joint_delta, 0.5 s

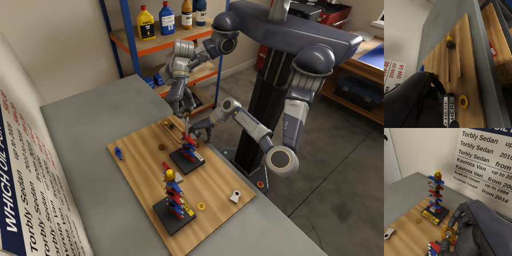R joints 22 62 -48 110 55 -93 56, 457 12 298, -12 45 -88, 97 26 0, 13, tips 18 27 107, 18 65 108, 6 44 67, -10 42 59, -21 41 54. L joints 25 55 -110 116 10 -73 35, 367 -25 57, 35 20 -91, -50 87 0, 33, tips 16 -12 114, 16 -77 109, 7 -43 74, -10 -40 66, -22 -39 60. Torso joints 585. Base. Camera 792 462 808, -43 -55 -72, -79 61 1

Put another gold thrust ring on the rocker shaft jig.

R514455474509469525481487t499502498i501496498m500500499r500500500l500500500 L500500500500500500500489t501490492i501505498m500500499r500500499l500500499 B500500500
